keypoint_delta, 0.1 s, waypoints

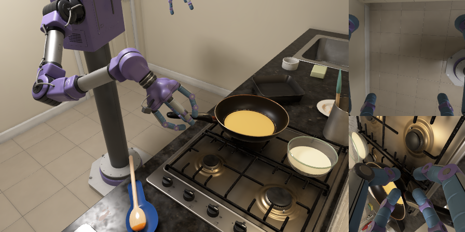R 29 556 744, 66 73 -17, -26 43 86, 38, tips 0 -29 179, 29 0 179, 0 29 179, -29 0 179. L 72 389 1700, 40 92 1, 12 -4 -99, 195, tips 0 110 179, 110 0 179, 0 -110 179, -110 0 179. Camera 710, -2 59 81, 100 3 0

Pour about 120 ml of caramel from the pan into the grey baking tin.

R534499530528486558509486538t500501500i500500500m500500500r500500500 L500500500500500500501500500
